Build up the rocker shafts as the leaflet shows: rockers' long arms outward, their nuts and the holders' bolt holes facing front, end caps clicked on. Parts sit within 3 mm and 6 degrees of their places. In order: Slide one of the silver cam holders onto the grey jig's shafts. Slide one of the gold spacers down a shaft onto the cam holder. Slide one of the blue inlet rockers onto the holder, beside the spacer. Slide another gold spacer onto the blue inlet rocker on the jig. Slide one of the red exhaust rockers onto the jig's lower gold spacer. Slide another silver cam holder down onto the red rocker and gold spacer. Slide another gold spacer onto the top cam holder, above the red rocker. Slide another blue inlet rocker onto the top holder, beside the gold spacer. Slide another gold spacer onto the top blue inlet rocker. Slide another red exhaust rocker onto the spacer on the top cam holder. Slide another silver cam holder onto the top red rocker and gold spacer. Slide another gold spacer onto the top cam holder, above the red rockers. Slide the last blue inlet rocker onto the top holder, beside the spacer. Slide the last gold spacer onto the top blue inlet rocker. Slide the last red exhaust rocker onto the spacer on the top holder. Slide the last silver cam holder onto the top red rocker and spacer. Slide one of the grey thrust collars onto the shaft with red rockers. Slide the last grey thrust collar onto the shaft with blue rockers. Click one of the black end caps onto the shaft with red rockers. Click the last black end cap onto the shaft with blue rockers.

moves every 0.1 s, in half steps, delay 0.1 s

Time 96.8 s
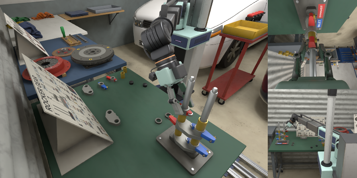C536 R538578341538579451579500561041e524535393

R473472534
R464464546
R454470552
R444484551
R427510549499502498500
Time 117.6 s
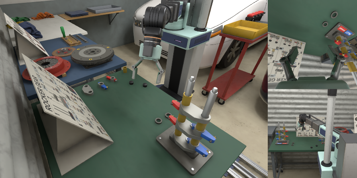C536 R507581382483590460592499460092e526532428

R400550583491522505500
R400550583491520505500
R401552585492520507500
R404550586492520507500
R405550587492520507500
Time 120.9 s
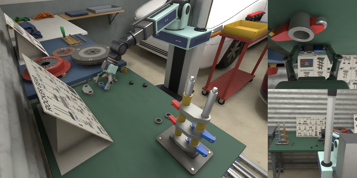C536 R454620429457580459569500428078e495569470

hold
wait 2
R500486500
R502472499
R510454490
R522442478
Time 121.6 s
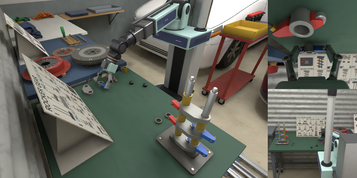C536 R454616429457580459569500428078e495566470

R539428456500502500500
R555418440
R569414423
R575416417498502501500
R577418414498504501500
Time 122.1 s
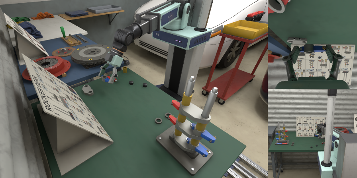C536 R467597414456580460568500427078e505552459

R577418414
R577418414500504500500
R577418414
R577418414500502500500
R579418413500502500500
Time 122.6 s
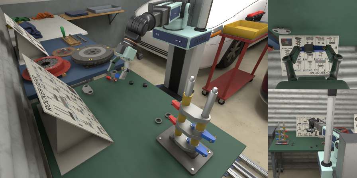C536 R482581397455580461566500425078e519537442

R579418413
R579420413500502500500
R579422413500502500500
R579422413498504501500
R581424412
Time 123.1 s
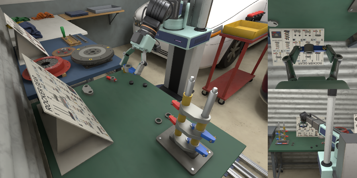C536 R499564379454580462564501424078e533522424

R582426411
R583430408500502500500
R585434407
R586438406500504500500
R590444404
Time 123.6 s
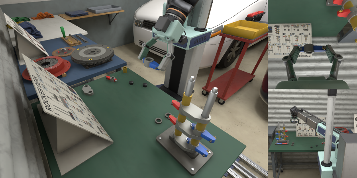C536 R517549359453580463563501422078e548509404

R592452403
R595458401499502498500
R596468403
R598480402
R592500407500502500500
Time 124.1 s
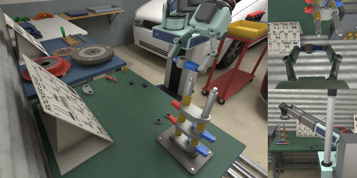C536 R538540338453580463561500421078e566501383

R580514419
R558522441
R538522462
R518516483
hold
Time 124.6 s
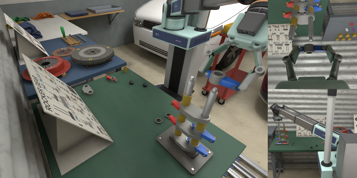C536 R550544326452580464561500420078e577504371

R502502499
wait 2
R500510500
R502520499
R502532499500502500500
R502536499
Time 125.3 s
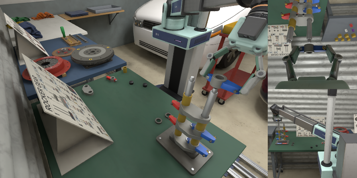C536 R550547325452580464561500421078e577507371

R500538500
R498540501
R498552501
R500568500
R500580500
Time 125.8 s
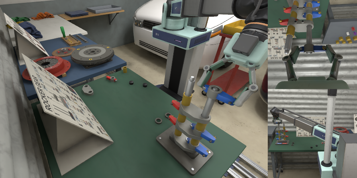C536 R550556325452580464560500420078e577516371

R500584500
R500568500
R500548500
R500526500
R500512500500500500510
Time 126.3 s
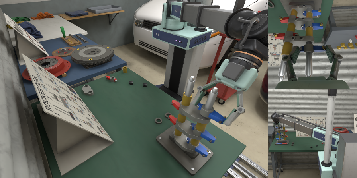C536 R550570325452580464560500420078e577527371

R500506500500500500508
hold
hold
hold
hold
R508492507
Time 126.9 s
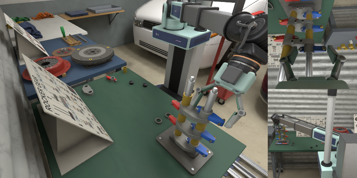C536 R550571325452580464560500420086e577528371

R519484512
R533472525
R540468532
R530474540500502500500
R514486548500506500500
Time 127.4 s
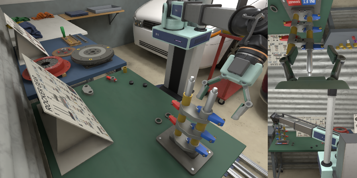C536 R556566331452580464560500420086e582524376

R487502565500514500500
R466516585500522500500
R448528606500528500500
R440534616500530500500
R436536621502532499500
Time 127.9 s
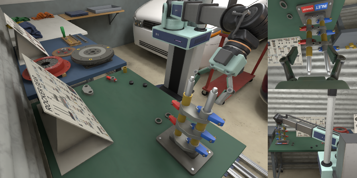C536 R549570349447580472547500412086e579527390

R434536622502534499500
R434538622500534500500
R435538623500534500460
R435538623500534500460
R435536623502534499460
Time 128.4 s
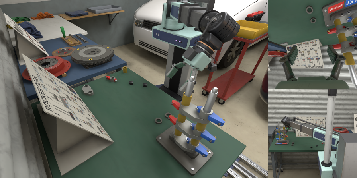C536 R535578375442580485524500403082e569534408

R435538623502534499460
R435538623502534499478
R437536622500534500500
R438534624500534500500
R438534624500534500500
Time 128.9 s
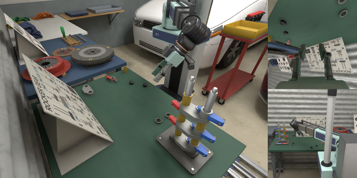C536 R521586402441581500499500400040e558540426

R438536624500534500500
R437534622500534500500
R435534623502536499500
R435534623502536499500
R435534623502534499500
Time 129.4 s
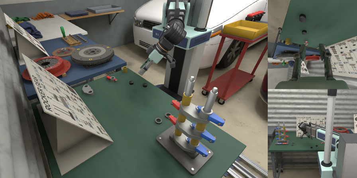C536 R507593428443581515473500404040e546547444

R435532623500534500500
R435532623500534500500
R435532623500534500500
R436532621500534500500
R440534611500530500500
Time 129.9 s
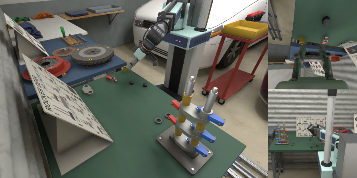C536 R492601457450581530448500415040e532552461

R448534597501526502500
R462530570501520502500
R475526545
R488516519500506500500
R495508507
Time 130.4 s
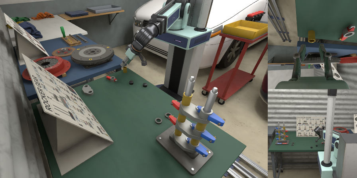C536 R485607470453581536439500421040e524557471

hold
hold
R500508500
R502518499
R502532499
R502542499502500499500
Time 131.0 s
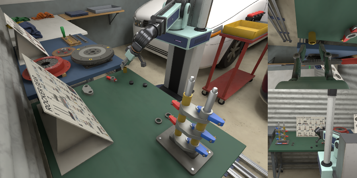C536 R485609470454581536438500421040e524560471

R500542500
R500534500
R500518500
R500508500500500500460
hold
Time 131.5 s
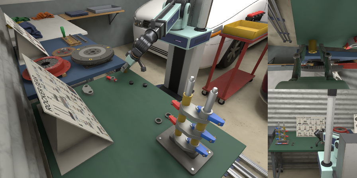C536 R485616470454581537438501421040e524565470

hold
R500498500
hold
hold
hold
hold
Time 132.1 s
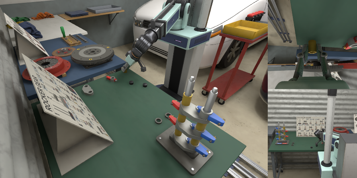C536 R485616470454581537438501421024e524565470

R500488500
R501476497
R506458490500496500500
R513446474500492500500
R524434449500482500500
R534430423500476500500
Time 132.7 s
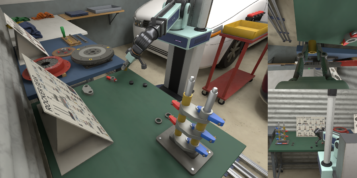C536 R487608467453581535441500419024e526557468

R543428403500468500500
R547428394500466500500
R550430390500464500500
R551432389500462500500
R552434387498462501500
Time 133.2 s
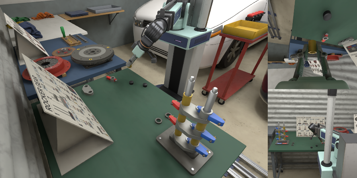C536 R497591444446581522464501407024e537545455

R552434387498462501500
R552436387500462500500
R552436387500462500500
R552434387500462500500
R552434387500462500500
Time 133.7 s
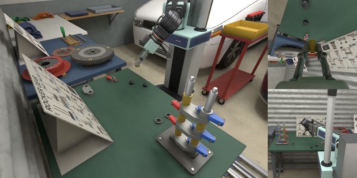C536 R507579422442581507489501401024e548533441

R553434388500462500500
R553434388500460500500
R553434388498460501500
R554434386498460501500
R552436387500462500500
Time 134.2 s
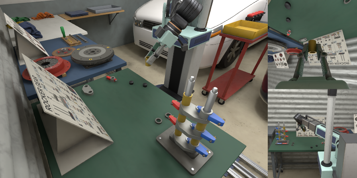C536 R519564398442581490518501402024e556521426

R553434384500462500500
R551436385500462500500
R553436384499460498500
R553438384497460499500
R553442384500460500500
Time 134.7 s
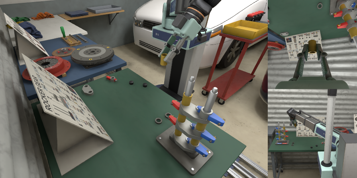C536 R530550373447581474545501411024e563509410

R554444381498462501500
R553448379500462500500
R552456378500462500500
R553464377500462500500
R551482385498468501500
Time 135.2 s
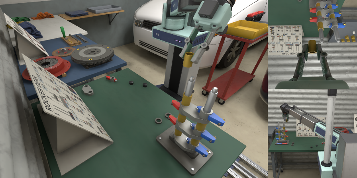C536 R543539344458581460570501429024e568499391

R545498398497474499500
R533512425499482498500
R520518451
R510514478
R504508491
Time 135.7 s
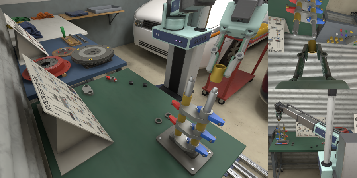C536 R549540329464581454579500438024e571500379

hold
hold
R500512500
R500522500
R500534500
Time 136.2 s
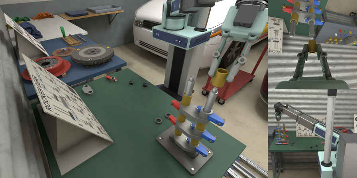C536 R549542328464581454579500438024e571502379

R500538500
R501542502
R500546500
R500560500
R500570500
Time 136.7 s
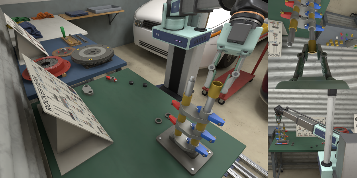C536 R549553328464581454579500438024e571510379

R500568500
R501550502
R501528502
R500514500500500500510
hold
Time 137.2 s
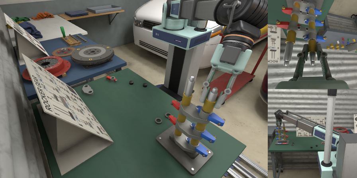C536 R549562328464581454579500438024e571519379

hold
hold
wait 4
R505494509
R513486518
R526474533
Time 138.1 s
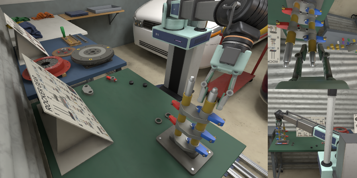C536 R550561329464581454579500438034e571518380

R533466545
R527468554
R511476558502498499500
R483492570
R459506584502498496500
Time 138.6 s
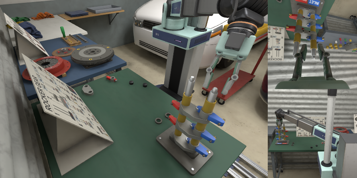C536 R554555341464581454579500439034e574513391

R435522595504498495500
R423532598506496494500
R416538598507496496500
R413542597507496496500
R410544596507496496500
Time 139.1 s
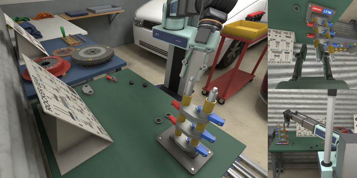C536 R540561359468584456580500441034e559518411

R411544593507496496540
R411546593507496496540
R412546595507498496540
R412548595507498496540
R412546595507498496528
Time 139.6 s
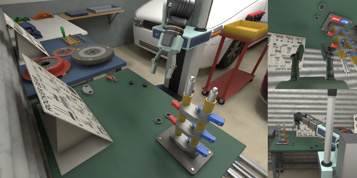C536 R521570380472587459582500443076e541525429

R414546594507496496500
R415548596507496496500
R416548598507496496500
R416548598507498496500
R417548597505498497500
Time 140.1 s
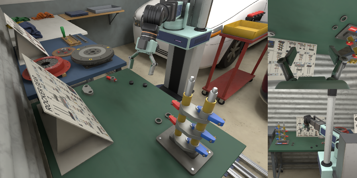C536 R501582402476590463584500446091e524533446

R418550598505498497500
R418550598507496496500
R418550598507496496500
R420552597508496498500
R420554597508498498500
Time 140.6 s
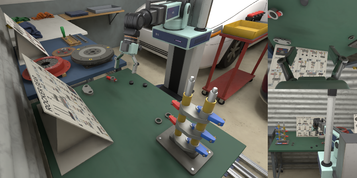C536 R485591421480592465585499448091e509541463

R422558596508498498500
R422562594507498496500
R433564583505498497500
R443562570503498498500
R463554547504498500500
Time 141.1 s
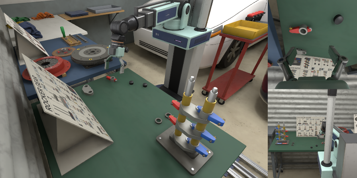C536 R469604441483593469586499449091e495551478

R479540528
R491524512
R498510504
hold
hold
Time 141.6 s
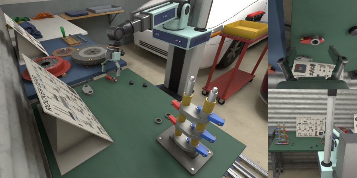C536 R465611446483594470587500450091e493555480

R500508500
R500518500
R500534500
R500542500
R500540500
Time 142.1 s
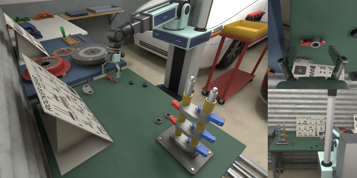C536 R465616446483594470587500450091e493559480

R500532500
R500518500
R500510500500502500460
R500502500500502500460
R500500500500500500460
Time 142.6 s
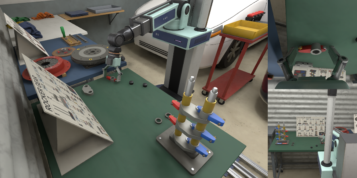C536 R465620446482594471586500449091e493563480

hold
R500500500500500500460
R500500500500500500490
R500500500500500500490
R500500500500500500490
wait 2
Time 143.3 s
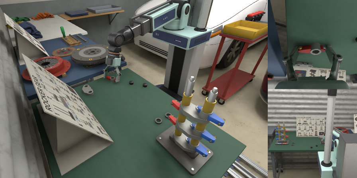C536 R465620446483594470586500449078e493563480

hold
R500488500
R501474497
R507458489
R516446477500502500500
R533434453500504500500
R547426433500508500500
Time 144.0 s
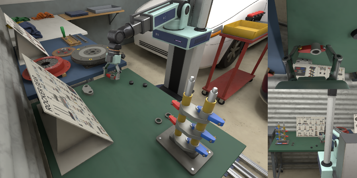C536 R466613444482594471586500449078e495555477

R559424415500510500500
R564424407500510500500
R568426403499510498500
R567426401499510498500
R569428400499510498500
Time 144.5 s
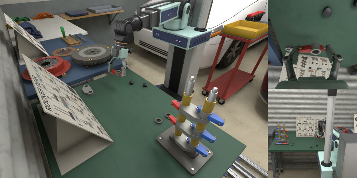C536 R480595423480594473582500442078e506542459

R569428400498512501500
R569430400498512501500
R570428402498512501500
R567428401499510498500
R568428403499510498500
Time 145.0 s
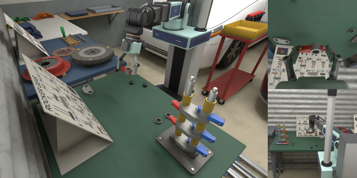C536 R494581404478594474577500436078e519529439

R568426403499510498500
R568426403500512500500
R567424401500512500500
R567426401500512500500
R568426403500512500500
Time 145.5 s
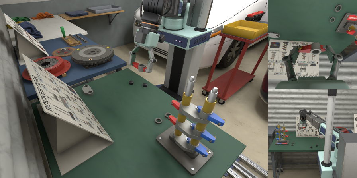C536 R508565383476594476571500430078e531515418

R568426403500512500500
R568426403500512500500
R569430400500512500500
R571434399500510500500
R571442399500510500500
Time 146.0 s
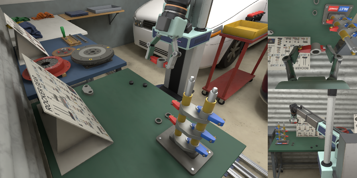C536 R523549361474594478564500423078e544501395

R567460404499510498500
R558478413497508499500
R543500435
R530512460500502500500
R514514480
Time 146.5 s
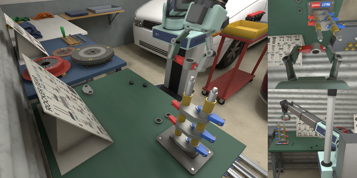C536 R536543343472594479560500420078e555497378

hold
hold
R500500500
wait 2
R500510500
R501520502
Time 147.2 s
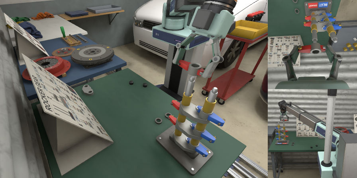C536 R537545341473594480559500420078e555498377

R500532500
R500536500
R500536500
R500536500
R500546500
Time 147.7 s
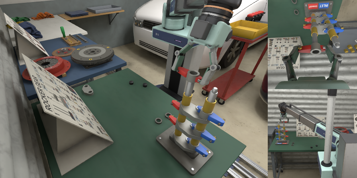C536 R537551342473594480559500420078e555504377

R500556500
R500554500
R500540500
R500524500
R500512500500500500510
